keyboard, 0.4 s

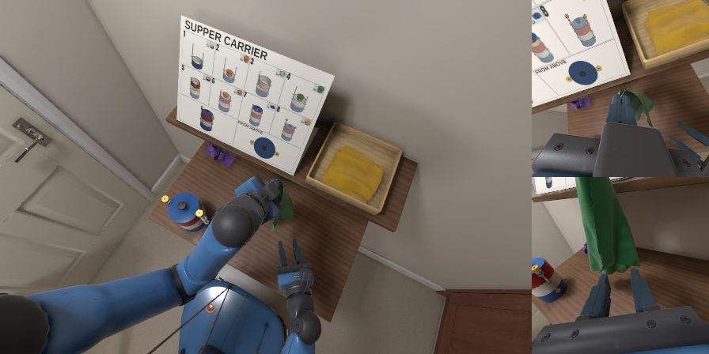R 80 805 122, -13 35 93, 99 0 14, 33. L 25 608 240, 33 71 62, 60 35 -72, 2. Base. Camera 1037, 2 92 40, 100 -2 0

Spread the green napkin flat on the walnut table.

R> a17 f3 w6 e2
